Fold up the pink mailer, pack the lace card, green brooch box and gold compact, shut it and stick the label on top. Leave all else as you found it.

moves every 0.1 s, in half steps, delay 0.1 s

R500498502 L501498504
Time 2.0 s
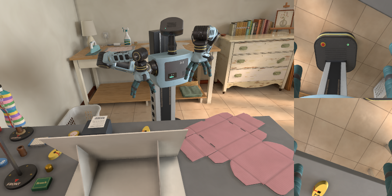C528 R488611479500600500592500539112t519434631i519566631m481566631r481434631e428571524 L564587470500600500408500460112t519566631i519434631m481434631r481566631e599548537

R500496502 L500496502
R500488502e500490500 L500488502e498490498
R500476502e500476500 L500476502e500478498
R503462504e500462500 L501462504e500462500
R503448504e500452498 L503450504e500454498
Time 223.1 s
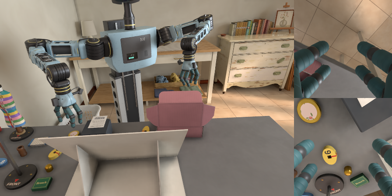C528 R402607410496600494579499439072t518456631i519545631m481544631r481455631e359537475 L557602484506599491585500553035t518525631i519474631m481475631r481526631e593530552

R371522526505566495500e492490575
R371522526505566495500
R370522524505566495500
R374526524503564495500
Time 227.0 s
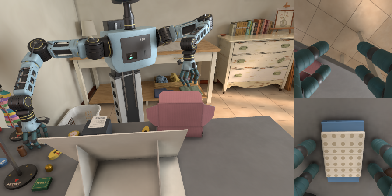C528 R355639417500600500508500400060t518463631i519539631m481538631r481462631e358541480 L557602484506599490585500553035t518525631i519474631m481475631r481526631e593530552

Rt500505500i500495500m500495500r500505500
Rt500504500i500495500m500499500r500501500
Rt500503499i500495499m500495499r500505499
Rt500507498i500489498m500488498r500511498
Rt500511497i500482496m500481496r500518496
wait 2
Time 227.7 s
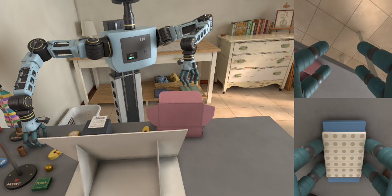C528 R355639417500600500508500400047t518470630i519533631m481533631r481469631e358541480 L557602484506599491585500553035t518525631i519474631m481475631r481526631e593530552

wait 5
R502462502
R504424501e499486537
R518392501
R535380502
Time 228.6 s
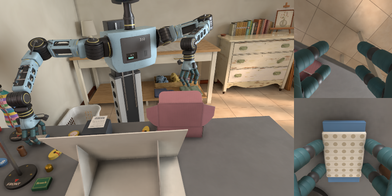C528 R356630417500600500508500400047t518470630i519533631m481532631r481470631e358539484 L556602484506599491585500553035t518525631i519474631m481475631r481526631e593530552

R559388501500494500500
R581404497500484500500
R606432492500472500500
R624458489500462500500
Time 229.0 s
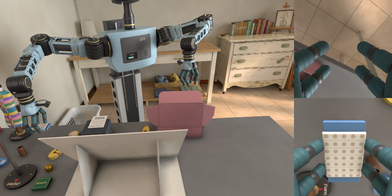C528 R367614416500600500515500401047t518470630i519533631m481532631r481470631e358535488 L557602484506599491585500553035t518525631i519474631m481475631r481526631e593530552

R638476486500454498500
R644486485500450498500e500516447
R644488485500448498500
R646490485500448498500
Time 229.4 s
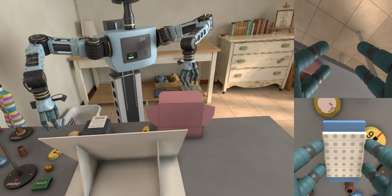C528 R389611414499600500540500408047t518470630i519533631m481532631r481470631e359537481 L557602484506599491585500553035t518525631i519474631m481475631r481526631e593530552

R644492489500448500500
R644494496500450500500
R642496508500452500500
R642498518498456498500
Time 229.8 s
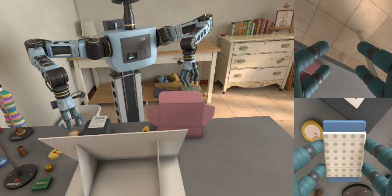C528 R409611412499600500561501421047t518470630i519533631m481532631r481470631e360539470 L557602484506599491585500553035t518525631i519474631m481475631r481526631e593530552

R640502531498458498500
R638506539498460498500
R637508546498462500500
R635508550498462500500
